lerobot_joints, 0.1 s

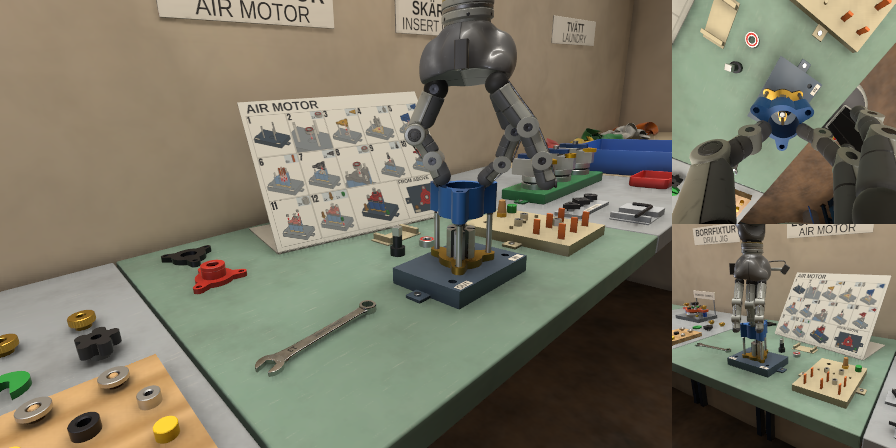R joints -5 35 -12 123 11 28 123, 494 -35 156, -1 1 -100, -87 -49 0, 33, tips 0 -29 175, 30 95 176, 0 27 178, -30 95 177. Torso joints 938. Base. Camera 180 424 250, 76 -58 -28, -62 -78 -7
{"j1.pos": -5.5, "j2.pos": 35.0, "j3.pos": -11.8, "j4.pos": 123.1, "j5.pos": 11.2, "j6.pos": 28.0, "j7.pos": 122.5, "grip.pos": 22, "thumb_x.pos": 0.0, "thumb_y.pos": -29.3, "thumb_z.pos": 175.4, "index_x.pos": 30.3, "index_y.pos": 95.1, "index_z.pos": 175.8, "middle_x.pos": 0.0, "middle_y.pos": 27.2, "middle_z.pos": 177.9, "ring_x.pos": -30.3, "ring_y.pos": 95.0, "ring_z.pos": 176.6, "t1.pos": 937.6, "forward.pos": 0.0, "left.pos": 0.0, "turn_left.pos": 0.0}

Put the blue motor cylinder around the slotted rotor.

{"j1.pos": -4.7, "j2.pos": 37.1, "j3.pos": -10.9, "j4.pos": 122.7, "j5.pos": 12.6, "j6.pos": 25.9, "j7.pos": 122.2, "grip.pos": 12, "thumb_x.pos": 0.0, "thumb_y.pos": -5.8, "thumb_z.pos": 166.4, "index_x.pos": 30.3, "index_y.pos": 94.8, "index_z.pos": 176.0, "middle_x.pos": 0.0, "middle_y.pos": -7.4, "middle_z.pos": 162.7, "ring_x.pos": -30.3, "ring_y.pos": 94.9, "ring_z.pos": 176.7, "t1.pos": 937.7, "forward.pos": 0.0, "left.pos": 0.0, "turn_left.pos": 0.0}
